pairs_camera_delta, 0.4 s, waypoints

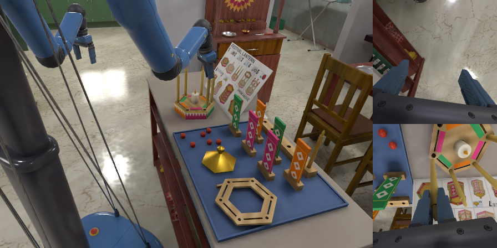R 109 -229 1191, 21 73 65, -44 -53 73, 14. L -515 -334 1305, -3 82 57, -87 -30 38, 94. Base. Camera 1535, 3 -82 -57

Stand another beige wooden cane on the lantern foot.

R: position x=-8 y=+12 z=+13 rotation rx=-0.2 ry=-0.2 rz=-0.1 grip=-14 | L: position x=+0 y=+0 z=+0 | base forward=+0 left=+1 turn_left=+0.0
